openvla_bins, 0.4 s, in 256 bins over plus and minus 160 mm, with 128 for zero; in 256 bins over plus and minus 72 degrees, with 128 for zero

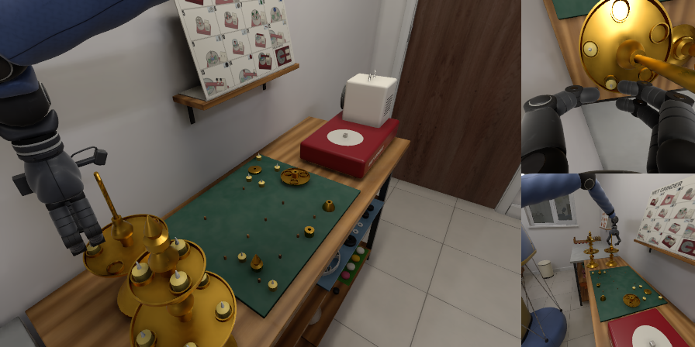R -334 118 535, 4 85 53, 64 39 -66, 25, tips 0 -24 159, 15 23 160, -15 24 160. Base. Camera 1373, -5 -82 -57

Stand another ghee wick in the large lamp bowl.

120 83 140 132 166 153 43 128 128 128 128 128 128 128 128 128 128 128 128
